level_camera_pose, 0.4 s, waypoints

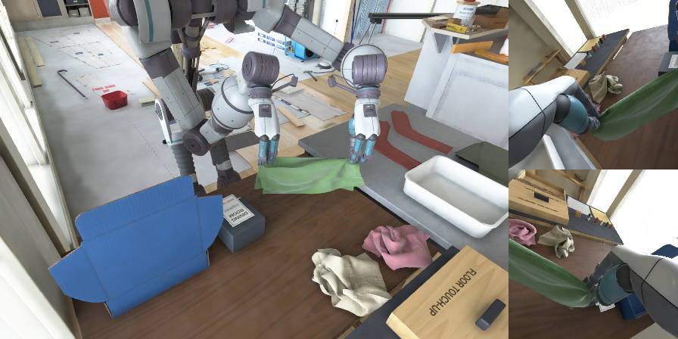R 52 523 732, 1 100 2, 3 1 -100, 0, tips 18 54 151, 31 64 154, 4 67 154. L 314 523 743, 0 100 0, -4 0 100, 0, tips 22 -49 154, 29 -66 155, 6 -61 154. Base. Camera 736, 2 61 79, 100 -3 0
R513631433501600502503501400000t500500500i500500500m500500500 L579631436500600500496500600000t500500500i500500500m500500500 B500500500

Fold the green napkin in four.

R512630435500600501486501401000t507527488i498480490m502490495 L576630427500600500513500599000t500489497i500507498m499501499
